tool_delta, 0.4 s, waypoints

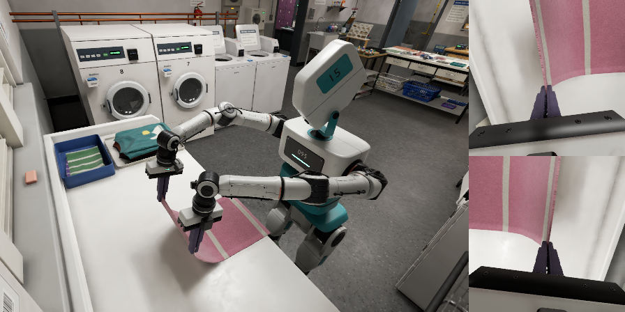R -251 712 711, -18 98 -12, -81 -21 -55, 3. L -92 712 488, -18 98 -12, 80 22 56, 3. Base. Camera 1731, 3 57 82, 100 -6 0

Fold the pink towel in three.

R500506516496500500497 L501493516503500500497
